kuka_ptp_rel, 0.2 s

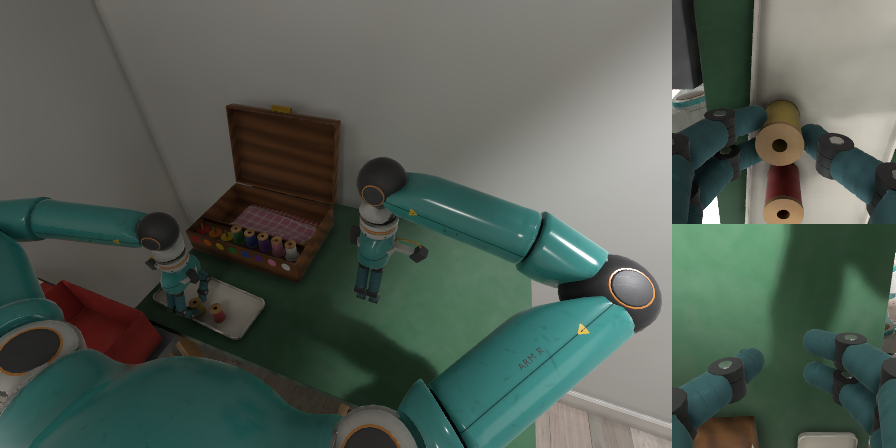R joints 132 80 -70 125 -63 97 85, 394 -180 962, 0 0 -100, -99 14 0, 24, tips 0 -21 146, 12 20 146, -12 20 147. L joints 113 90 -77 142 -83 81 70, 355 223 820, 0 0 -100, 99 -15 0, 18, tips 0 18 145, 12 -19 146, -12 -17 147. Torso joints 332. Base. Camera 1 -219 1479, 71 20 -68, 24 -97 -3

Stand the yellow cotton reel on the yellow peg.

R: GRIP(23.9)
L: GRIP(3.3)
L: SET_thumb({thumb_x 0.0, thumb_y -1.3, thumb_z -1.1})
L: SET_middle({middle_x 0.0, middle_y 1.0, middle_z -0.9})
